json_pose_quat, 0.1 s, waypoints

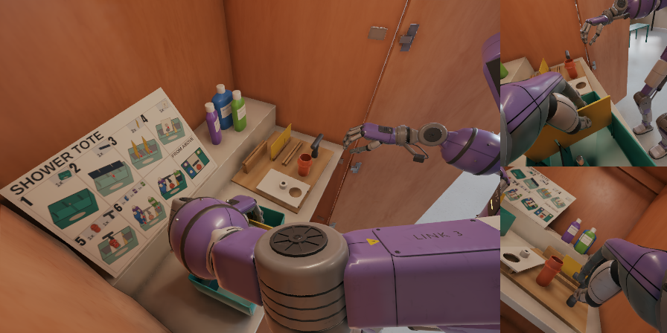R 336 -212 126, 58 10 -81, 80 13 59, 14, tips 15 33 124, 21 61 125, 4 62 125, -13 61 121. L 473 198 126, -36 -9 -93, 0 100 -9, 0, tips 15 -41 124, 21 -55 125, 3 -54 125, -12 -51 122. Base. Camera 302 445 697, 39 -55 -74, -86 -51 -7
{"right": {"position": [0.336, -0.212, 0.126], "rotation": [0.200, 0.614, 0.726, 0.237], "gripper": 0.014, "thumb": [0.015, 0.033, 0.124], "index": [0.021, 0.061, 0.125], "middle": [0.004, 0.062, 0.125], "ring": [-0.013, 0.061, 0.121]}, "left": {"position": [0.473, 0.198, 0.126], "rotation": [0.181, -0.010, -0.982, 0.046], "gripper": 0.000, "thumb": [0.015, -0.041, 0.124], "index": [0.021, -0.055, 0.125], "middle": [0.003, -0.054, 0.125], "ring": [-0.012, -0.051, 0.122]}, "base": [0.000, 0.000, 0.000]}

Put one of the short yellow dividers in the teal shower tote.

{"right": {"position": [0.336, -0.213, 0.126], "gripper": 0.015, "middle": [0.004, 0.061, 0.125]}, "left": {"position": [0.473, 0.195, 0.107], "rotation": [0.181, -0.011, -0.982, 0.048], "thumb": [0.016, -0.055, 0.119], "index": [0.020, -0.047, 0.122], "middle": [0.003, -0.053, 0.124], "ring": [-0.012, -0.048, 0.120]}, "base": [0.000, 0.001, 0.000]}
